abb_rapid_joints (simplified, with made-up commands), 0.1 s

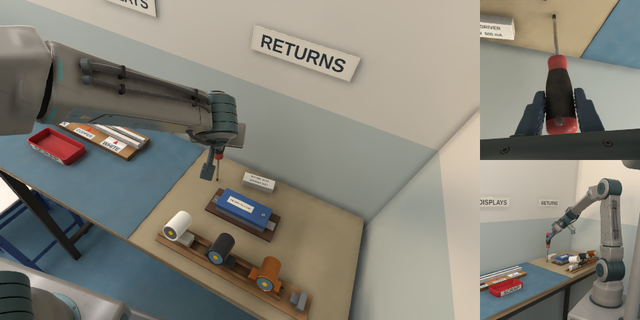R joints 42 7 6 114 44 40 -78, 519 -209 988, 60 12 -79, -21 98 -1, 33. Torso joints 393. Camera 65 -336 1433, 67 10 -73, 27 -96 12
MoveAbsJ [41.7,7.3,6.2,114.3,43.5,39.6,-77.9], v10, fine, tool0;
g_MoveTo 33.3;
Set_torso [392.9];

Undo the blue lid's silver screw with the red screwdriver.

MoveAbsJ [35.9,9.9,4.2,107.3,24.1,46.0,-58.2], v300, fine, tool0;
g_MoveTo 30.5;
